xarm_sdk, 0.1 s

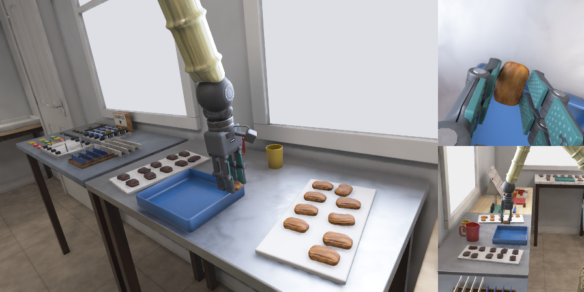R 664 -260 73, 8 0 -100, -100 -4 -8, 35. Base. Camera 193 -710 391, 67 68 -32, 68 -73 -12
arm.set_servo_cartesian([664.5, -260.2, 73.3, -175.3, -0.2, -87.8])
arm.set_gripper_position(267)
base.move(0.0, 0.0, 0.0)

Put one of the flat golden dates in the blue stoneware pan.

arm.set_servo_cartesian([675.7, -231.8, 70.5, -174.6, 0.1, -89.2])
arm.set_gripper_position(254)
base.move(0.1, 0.0, 0.0)
